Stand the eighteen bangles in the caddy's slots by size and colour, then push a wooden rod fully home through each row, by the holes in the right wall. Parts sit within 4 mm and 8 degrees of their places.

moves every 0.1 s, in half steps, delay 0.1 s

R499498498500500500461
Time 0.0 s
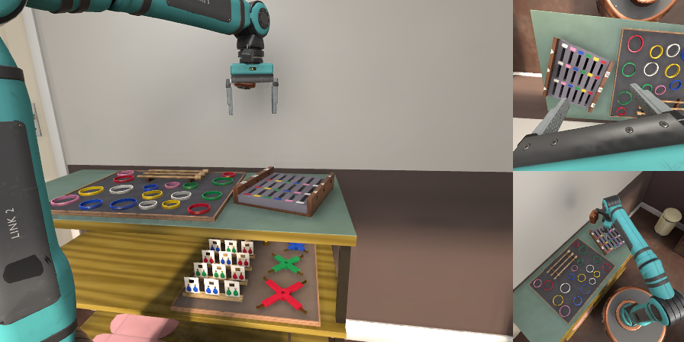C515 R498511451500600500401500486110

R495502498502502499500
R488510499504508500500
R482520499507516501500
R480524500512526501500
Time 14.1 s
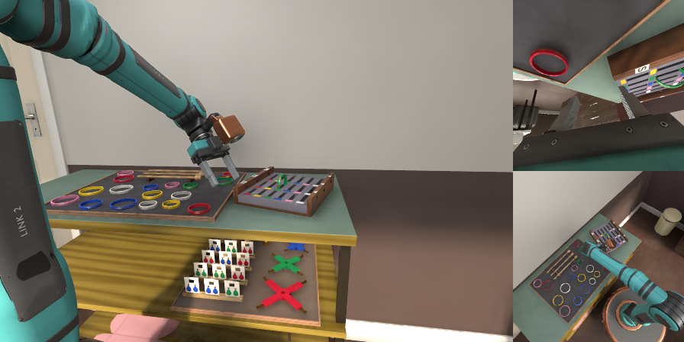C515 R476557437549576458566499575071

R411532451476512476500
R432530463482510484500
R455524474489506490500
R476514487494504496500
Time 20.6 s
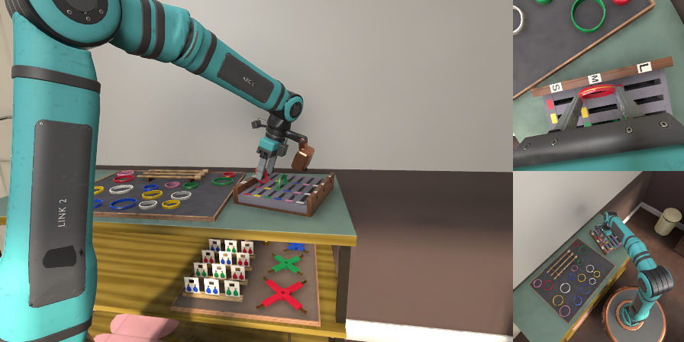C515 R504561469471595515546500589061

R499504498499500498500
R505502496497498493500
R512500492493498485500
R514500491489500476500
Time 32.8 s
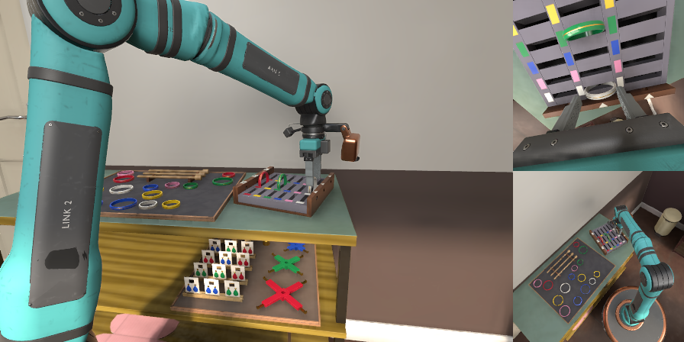C515 R540559449504600498546500589060

R380454483485500472500
R368476481485500472500
R364496481487500471500
R362508482487500471500
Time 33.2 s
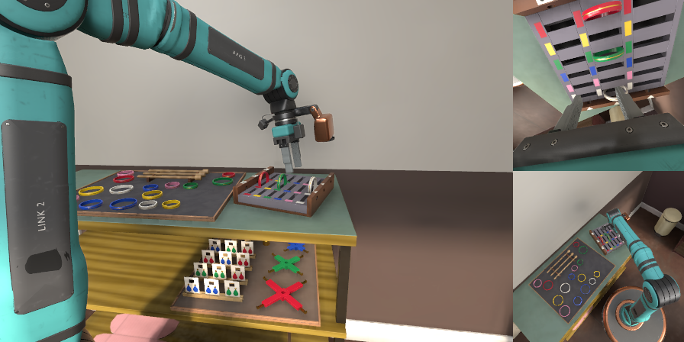C515 R524551447519598490546500589060

R362514482487500471500
R360516483485500472500
R361518480485500472500
R359518481485500472500
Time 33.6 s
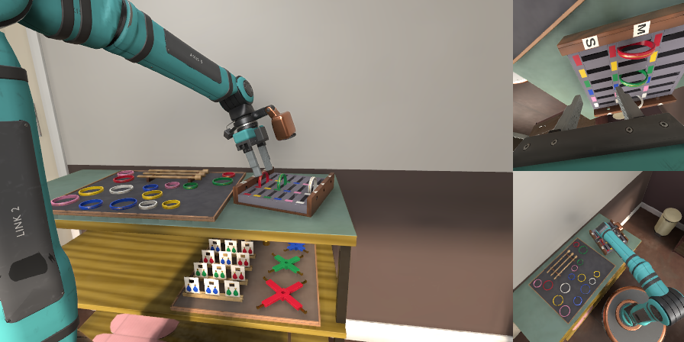C515 R502552445534592483546500589060

R361518480485500472500
R359518481486500474500
R362518482486500474500
R360518483486500474500
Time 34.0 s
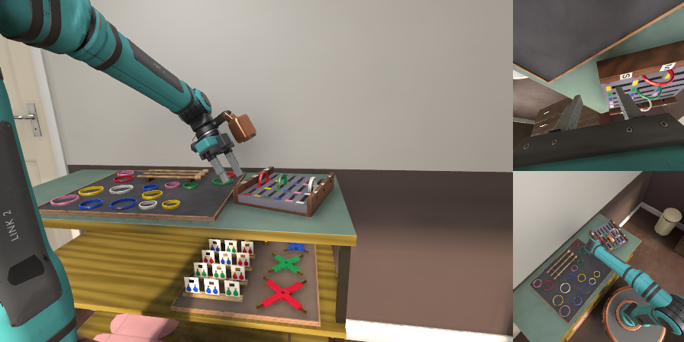C515 R480556442549584475546500589060

R360518483485500472500
R360520483485500472500
R369520483486500474500
R382520484487502477500
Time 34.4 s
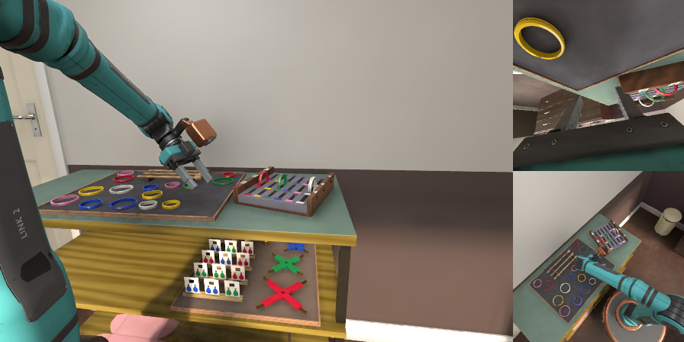C515 R458559440561573469546499589060

R406520486490502483500
R429520489492502488500
R455516494
R476508496497500497500
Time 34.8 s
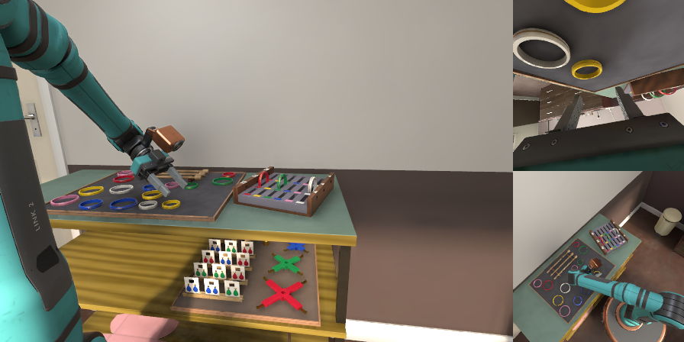C515 R441562438569563465546499589060

hold
hold
hold
hold
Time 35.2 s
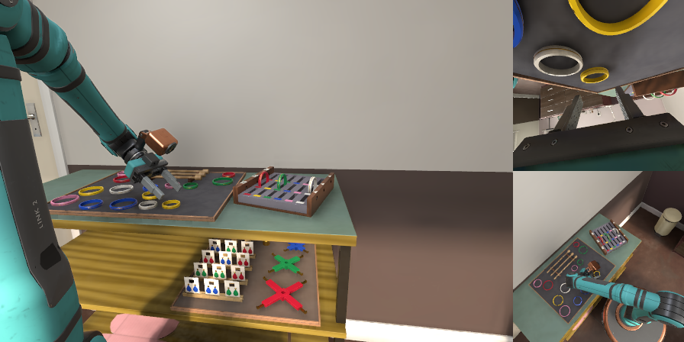C515 R438563438570561464546500589060

hold
hold
R502500499
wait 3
R500516500
R500534500
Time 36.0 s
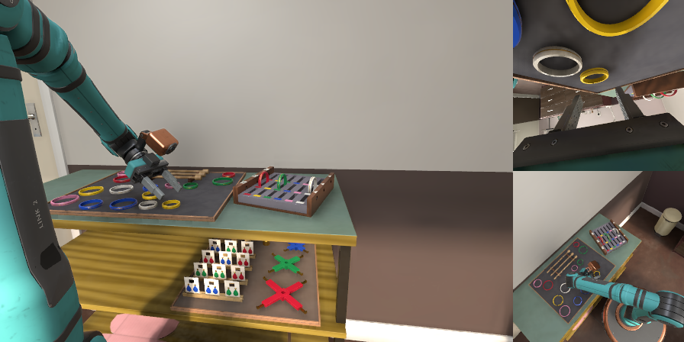C515 R439564438570561464546500589060

R500542500
R499538498500502500500
R499524498
hold
